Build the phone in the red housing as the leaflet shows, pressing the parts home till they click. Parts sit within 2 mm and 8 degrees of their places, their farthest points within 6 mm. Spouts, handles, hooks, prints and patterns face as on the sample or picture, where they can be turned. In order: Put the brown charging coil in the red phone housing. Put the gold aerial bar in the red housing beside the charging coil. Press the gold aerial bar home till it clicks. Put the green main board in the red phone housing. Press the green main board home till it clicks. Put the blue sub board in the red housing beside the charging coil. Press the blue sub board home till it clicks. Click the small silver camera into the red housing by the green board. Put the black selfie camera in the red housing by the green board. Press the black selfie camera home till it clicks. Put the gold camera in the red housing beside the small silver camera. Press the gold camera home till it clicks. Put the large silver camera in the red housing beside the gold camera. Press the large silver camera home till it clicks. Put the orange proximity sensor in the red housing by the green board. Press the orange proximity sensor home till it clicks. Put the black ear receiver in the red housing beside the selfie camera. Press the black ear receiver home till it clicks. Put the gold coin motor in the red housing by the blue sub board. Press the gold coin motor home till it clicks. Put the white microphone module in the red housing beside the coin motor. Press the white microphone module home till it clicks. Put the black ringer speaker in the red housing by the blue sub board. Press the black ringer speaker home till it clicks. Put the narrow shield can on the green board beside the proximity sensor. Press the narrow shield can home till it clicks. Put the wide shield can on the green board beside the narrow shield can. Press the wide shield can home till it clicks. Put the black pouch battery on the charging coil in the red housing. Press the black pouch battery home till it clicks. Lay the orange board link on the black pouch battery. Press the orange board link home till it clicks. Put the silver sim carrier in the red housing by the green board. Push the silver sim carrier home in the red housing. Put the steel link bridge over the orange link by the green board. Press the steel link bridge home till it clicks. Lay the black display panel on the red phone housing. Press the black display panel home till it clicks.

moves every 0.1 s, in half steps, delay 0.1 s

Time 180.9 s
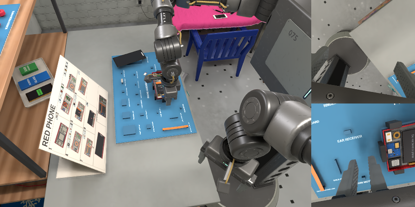C553 R515695395500600500485500599018e507601449 L545650301500600500424500565110e565553250

R515510404
R514514414
R511524436
R509530455
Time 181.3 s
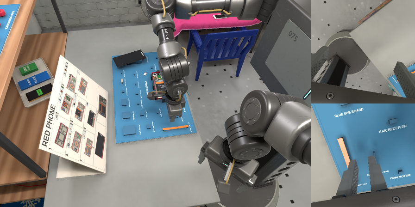C553 R518697375500600500484500599018e505603428 L545651301500600500424500565110e565553250

R503524475
hold
hold
hold
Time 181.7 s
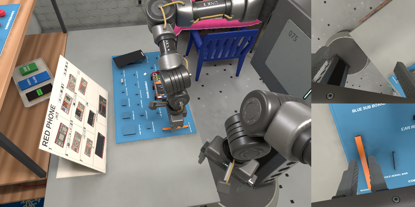C553 R519701369500600500484500599018e505607422 L545651301500600500424500565110e565553250

R502498502500498500500
R500500500
R500500500
hold
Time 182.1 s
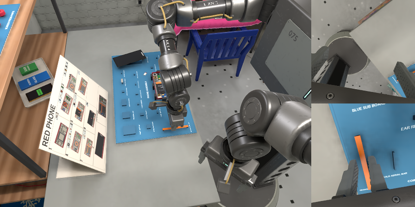C553 R519701369500600500484500599018e505607422 L545651301500600500424500565110e565553250

R504502502
R508508501500502500500
R514514502
R516518502
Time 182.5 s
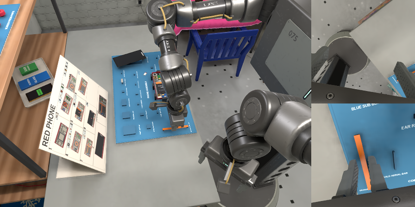C553 R520703369500600500484500599018e505608422 L545651301500600500424500565110e565553250

R512514503
hold
R502502500
hold
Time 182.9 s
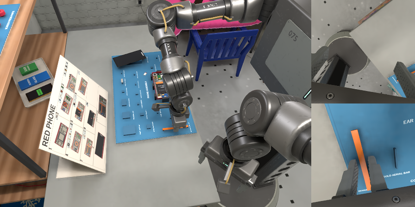C553 R522705370500600500484500599018e506610422 L545651301500600500424500565110e565553250

R500500500500502500489
hold
hold
hold
hold
